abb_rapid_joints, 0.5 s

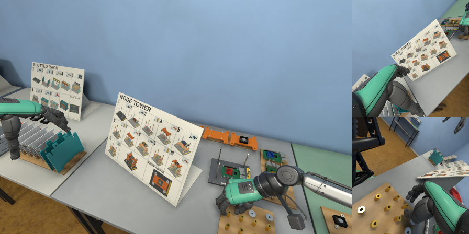R joints 47 60 -73 105 99 -47 -63, 373 -144 51, 1 6 -100, 3 100 6, 23, tips 15 27 124, 24 66 126, 6 66 125, -10 40 66, -21 39 60. L joints 56 108 -52 122 109 -51 -14, 383 372 315, 0 0 -100, -88 47 0, 96, tips 15 12 123, 21 -106 124, 4 -106 125, -13 -107 122, -28 -104 102. Torso joints 340. Base. Head 5 34. Camera 106 8 612, 80 7 -59, 9 -100 0
T_ROB_R: MoveAbsJ [46.9,60.5,-73.4,104.7,99.4,-47.4,-62.7], vmax, fine, tool0;
T_ROB_R: g_MoveTo 23.4;
T_ROB_R: Set_thumb [14.9,27.5,124.3];
T_ROB_R: Set_index [23.6,66.2,125.5];
T_ROB_R: Set_middle [6.4,65.6,125.4];
T_ROB_R: Set_ring [-9.9,40.1,66.3];
T_ROB_R: Set_little [-21.3,39.0,60.0];
T_ROB_L: MoveAbsJ [56.4,108.1,-51.5,122.4,109.1,-51.4,-13.7], vmax, fine, tool0;
T_ROB_L: g_MoveTo 96.0;
T_ROB_L: Set_thumb [15.1,12.0,123.1];
T_ROB_L: Set_index [21.1,-105.7,124.2];
T_ROB_L: Set_middle [4.0,-106.2,125.3];
T_ROB_L: Set_ring [-12.5,-106.9,121.5];
T_ROB_L: Set_little [-28.1,-104.4,102.2];
Set_torso [339.6];
Set_base [0.0,0.0,0.0];
Set_head [4.9,34.1];

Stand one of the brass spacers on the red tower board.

T_ROB_R: MoveAbsJ [45.2,59.0,-73.3,101.5,100.6,-46.5,-66.1], vmax, fine, tool0;
T_ROB_R: Set_thumb [15.1,27.7,125.0];
T_ROB_R: Set_index [23.6,66.3,125.2];
T_ROB_R: Set_middle [6.4,66.0,125.4];
T_ROB_R: Set_ring [-9.9,40.1,66.5];
T_ROB_R: Set_little [-21.5,39.0,59.8];
Set_base [0.2,0.0,0.0];
